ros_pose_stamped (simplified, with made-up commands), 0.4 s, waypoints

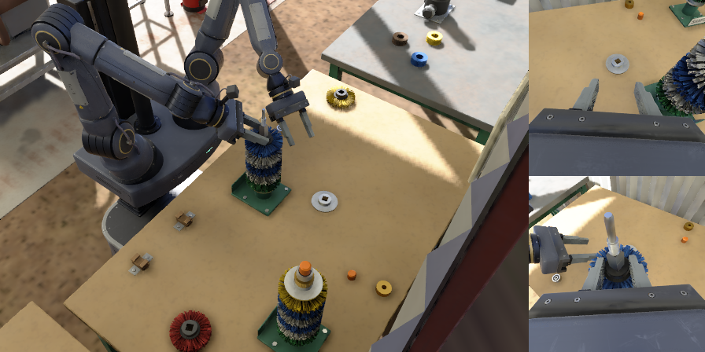R 437 -2 971, 63 53 -57, 64 -77 0, 37. L 468 139 860, 72 -31 -62, -39 -92 0, 55. Base. Camera 971 -731 1894, -37 52 -77, 81 59 0
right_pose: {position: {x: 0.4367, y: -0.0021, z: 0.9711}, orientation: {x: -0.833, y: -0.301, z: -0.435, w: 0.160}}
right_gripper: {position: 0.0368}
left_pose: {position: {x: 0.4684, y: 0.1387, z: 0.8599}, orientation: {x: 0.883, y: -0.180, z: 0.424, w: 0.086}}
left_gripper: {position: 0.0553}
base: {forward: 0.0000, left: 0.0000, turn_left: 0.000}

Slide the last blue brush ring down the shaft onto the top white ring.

right_pose: {position: {x: 0.4369, y: -0.0024, z: 0.9607}, orientation: {x: -0.833, y: -0.301, z: -0.435, w: 0.160}}
right_gripper: {position: 0.0518}
left_pose: {position: {x: 0.4685, y: 0.1387, z: 0.8600}, orientation: {x: 0.883, y: -0.180, z: 0.424, w: 0.086}}
